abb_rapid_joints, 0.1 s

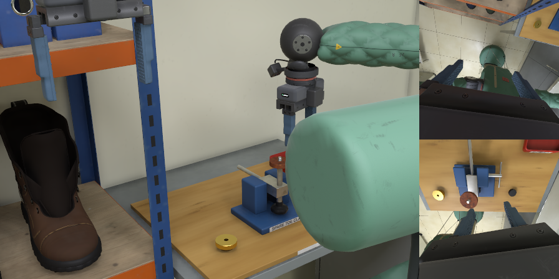R joints -41 120 62 116 -63 94 -145, 622 -334 1112, 0 -1 -100, 27 -96 1, 64. L joints 158 46 -103 115 147 -104 71, 414 163 1362, 0 0 -100, 0 -100 0, 110. Torso joints 508. Base. Camera -172 354 1515, 81 -47 -36, -52 -86 -4
T_ROB_R: MoveAbsJ [-40.6,119.5,61.5,116.4,-63.4,94.4,-144.7], vmax, fine, tool0;
T_ROB_R: g_MoveTo 64.0;
T_ROB_L: MoveAbsJ [157.6,46.4,-102.9,115.3,147.3,-103.8,70.9], vmax, fine, tool0;
T_ROB_L: g_MoveTo 110.0;
Set_torso [507.5];
Set_base [0.0,0.0,0.0];

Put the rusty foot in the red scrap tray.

T_ROB_R: MoveAbsJ [-41.7,123.0,62.4,117.1,-62.2,91.8,-141.4], vmax, fine, tool0;
T_ROB_L: MoveAbsJ [157.6,46.3,-102.9,115.3,147.4,-103.8,71.0], vmax, fine, tool0;
Set_base [0.0,-0.1,0.0];
